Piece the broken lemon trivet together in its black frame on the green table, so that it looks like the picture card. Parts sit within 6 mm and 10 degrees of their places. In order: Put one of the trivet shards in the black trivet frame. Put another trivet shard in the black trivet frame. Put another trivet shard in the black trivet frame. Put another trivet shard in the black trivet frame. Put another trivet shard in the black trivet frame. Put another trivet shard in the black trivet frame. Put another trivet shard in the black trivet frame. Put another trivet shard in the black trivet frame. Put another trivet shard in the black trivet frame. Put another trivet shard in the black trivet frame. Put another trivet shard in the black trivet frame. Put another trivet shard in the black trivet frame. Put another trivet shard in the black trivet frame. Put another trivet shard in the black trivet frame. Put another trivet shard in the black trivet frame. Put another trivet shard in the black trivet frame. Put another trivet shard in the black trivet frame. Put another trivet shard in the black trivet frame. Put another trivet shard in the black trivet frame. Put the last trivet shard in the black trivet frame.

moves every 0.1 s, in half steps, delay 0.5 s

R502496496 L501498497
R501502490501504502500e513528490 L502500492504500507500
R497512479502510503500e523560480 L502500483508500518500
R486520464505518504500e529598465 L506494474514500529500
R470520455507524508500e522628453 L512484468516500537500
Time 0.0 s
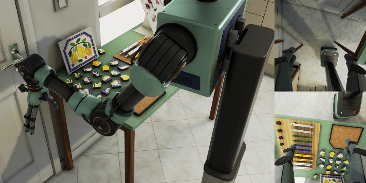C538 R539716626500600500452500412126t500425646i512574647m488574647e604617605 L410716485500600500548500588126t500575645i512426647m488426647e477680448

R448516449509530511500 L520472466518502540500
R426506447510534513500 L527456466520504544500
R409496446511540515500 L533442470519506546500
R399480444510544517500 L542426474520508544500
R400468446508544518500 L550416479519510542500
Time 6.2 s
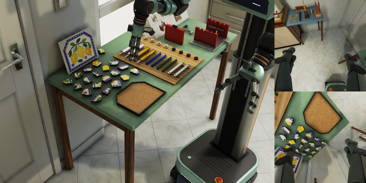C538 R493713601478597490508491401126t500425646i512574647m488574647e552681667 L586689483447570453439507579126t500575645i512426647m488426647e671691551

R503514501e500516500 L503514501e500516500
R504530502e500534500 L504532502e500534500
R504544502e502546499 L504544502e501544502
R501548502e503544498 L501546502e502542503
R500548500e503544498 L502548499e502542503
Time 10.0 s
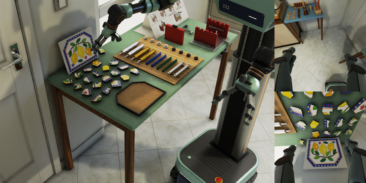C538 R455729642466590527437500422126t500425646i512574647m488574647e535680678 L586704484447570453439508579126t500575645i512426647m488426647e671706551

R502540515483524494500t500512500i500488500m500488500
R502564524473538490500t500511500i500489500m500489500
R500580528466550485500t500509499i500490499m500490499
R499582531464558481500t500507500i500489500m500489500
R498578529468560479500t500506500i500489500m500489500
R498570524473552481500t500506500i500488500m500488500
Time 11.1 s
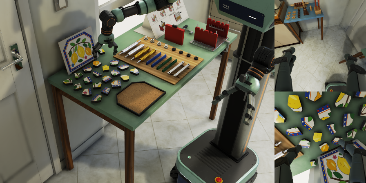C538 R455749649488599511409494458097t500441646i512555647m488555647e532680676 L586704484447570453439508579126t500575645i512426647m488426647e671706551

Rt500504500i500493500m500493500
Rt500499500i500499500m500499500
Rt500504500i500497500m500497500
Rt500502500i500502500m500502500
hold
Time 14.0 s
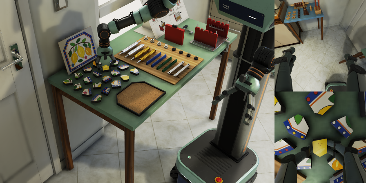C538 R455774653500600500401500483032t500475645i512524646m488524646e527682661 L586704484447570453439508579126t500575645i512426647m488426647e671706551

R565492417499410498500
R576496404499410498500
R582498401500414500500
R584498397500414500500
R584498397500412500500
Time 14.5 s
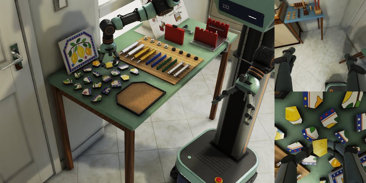C538 R462764644499600501405500468032t500475645i512524647m488524646e534684671 L586704484447570452439508579126t500575645i512426647m488426647e671706551

R581496399500412500500
R575498409500410500500
R565500420499412498500
R555504432499430498500
R547506441500452500500
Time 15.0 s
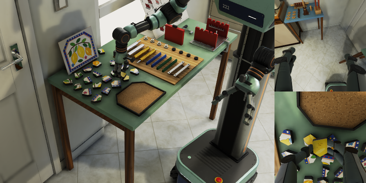C538 R481763620499600500459500409032t500475645i512524647m488524646e546695665 L586704484447570452439508579126t500575645i512426647m488426647e671706551

R535512460500476500500
R522514474
R510510490
hold
hold
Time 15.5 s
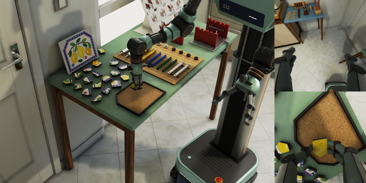C538 R500763597500600500534500406032t500475645i512524647m488524646e561704648 L586704484447570453439508579126t500575645i512426647m488426647e671706551

hold
hold
hold
hold
hold
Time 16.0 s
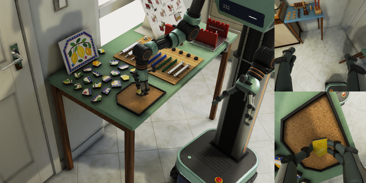C538 R505766590500600500544500410032t500475645i512524647m488524646e565705642 L586704484447570453439508579126t500575645i512426647m488426647e671706551

R499498503
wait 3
R504500502
R505504504501500502500
R504510502
R503514501
R501514502
R501514502
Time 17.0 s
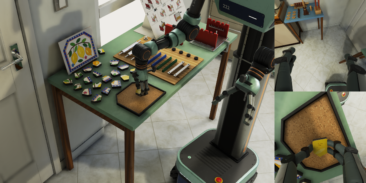C538 R505766590500600500543500410032t500475645i512524647m488524646e565705642 L586704484447570453439508579126t500575645i512426647m488426647e671706551

R501512502
R502510499
R502506499
R503502501
R501500502
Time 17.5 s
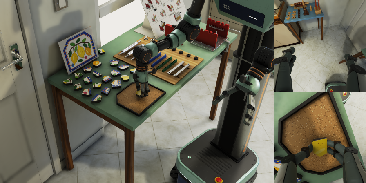C538 R505770591499600500543501410032t500475645i512524647m488524646e566705642 L586704484447570453439508579126t500575645i512426647m488426647e671706551

hold
hold
hold
hold
Rt500506499i500495499m500495499
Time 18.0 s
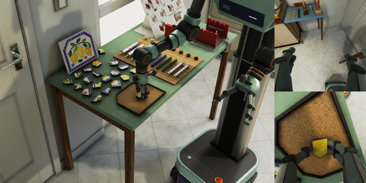C538 R505772591499600500543501410032t500475645i512524647m488524646e566705641 L586704484447570453439508579126t500575645i512426647m488426647e671706551

Rt500499500i500499500m500499500
Rt500498500i500502500m500502500
Rt500498500i500503500m500503500
Rt500497500i500504500m500504500
hold
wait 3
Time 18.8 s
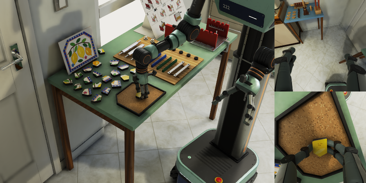C538 R505772591499600500543501410035t500473646i512525647m488525647e566705641 L586704484447570453439508579126t500575645i512426647m488426647e671706551

hold
R501480502t500492500i500508500m500508500
R496460509t500484500i500516500m500516500
R477454532499500498500t500484500i500516500m500516500
R456456560
R436468582
R424478596
R419484604
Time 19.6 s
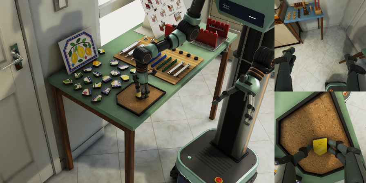C538 R505770591499600500544500410048t500467646i512532647m488532647e566705642 L586704484447570453439508579126t500575645i512426647m488426647e671706551

R420484603500498500500m500501500
R423484599
R422486597
R434490586
R445494573
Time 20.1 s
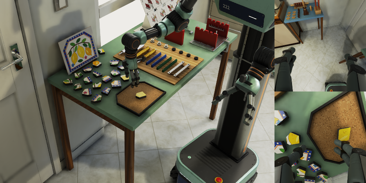C538 R492762607500600500544500410075t500453646i512545647m488545647e553700657 L586704484447570453439508579126t500575645i512426647m488426647e671706551

R461500552501498502500
R477502532
R490502515
hold
hold
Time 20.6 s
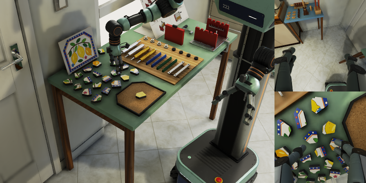C538 R469759635501600500544500410075t500453646i512545647m488546647e538687672 L586704484447570453439508579126t500575645i512426647m488426647e671706551

hold
hold
hold
R504496500
hold
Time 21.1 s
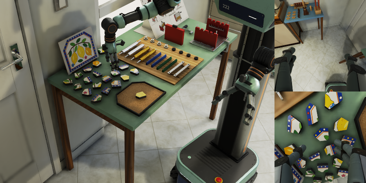C538 R464759641500600500545500411075t500453646i512545647m488546647e535684673 L586704484447570453439508579126t500575645i512426647m488426647e671706551

R503496498
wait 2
R503498501
B502498495
B509491482
B518481464
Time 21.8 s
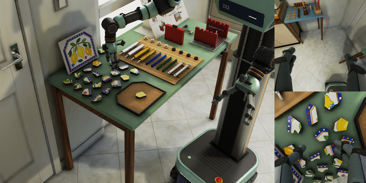C538 R464759641500600500545500411075t500453646i512545647m488546647e535684673 L586704484447570453439508579126t500575645i512426647m488426647e671706551

B525472450
B528468442
B528469443
B523475453
B515483468
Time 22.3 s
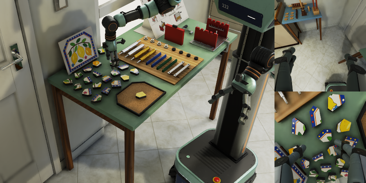C538 R463758647499600500542501409075t500453646i512545647m488546647e535684675 L580704485445570455442507581126t500575645i512426647m488426647e668706550

B505494486
hold
hold
hold
hold
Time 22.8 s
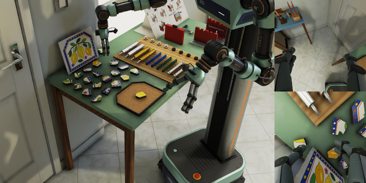C538 R451761683501600500524500403075t500453646i512545647m488546647e529684696 L534704503438570466459508591126t500575645i512426647m488426647e636706548

hold
hold
hold
hold
hold
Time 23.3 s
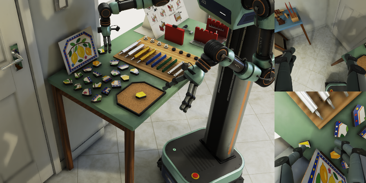C538 R454759684500600500523500403075t500453646i512545647m488546647e530684699 L535704503437570467460507591126t500575645i512426647m488426647e633706548

hold
hold
hold
hold
hold
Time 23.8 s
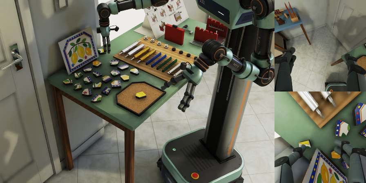C538 R453759685500600500523500403075t500453646i512545647m488546647e530684699 L534704503437570467460508591126t500575645i512426647m488426647e633706548

hold
hold
R495500512
R486504528
R477508545
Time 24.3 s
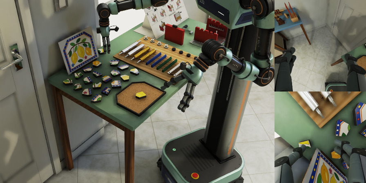C538 R453759685500600500523500403075t500453646i512545647m488546647e530684699 L534704503437570466460508591126t500575645i512426647m488426647e633706548

R474514552499498503500
R477516548496498514500
R483514539495500524500
R494510526496500525500
R500504512496500521500
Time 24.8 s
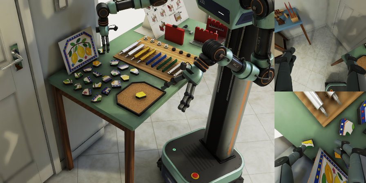C538 R451760689500600500523500403075t500453646i512545647m488546647e528683699 L534704503437570467460508591126t500575645i512426647m488426647e633706548

hold
hold
hold
hold
R504498500
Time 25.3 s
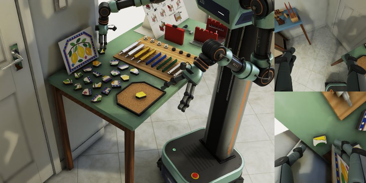C538 R445765699486599496523500403075t500453646i512545647m488546647e529681702 L534704503437570466460508591126t500575645i512426647m488426647e633706548

R504498500501500502500
hold
hold
R499510498504490495500t500504500i500496500m500496500
R497524499510480490500m500495500
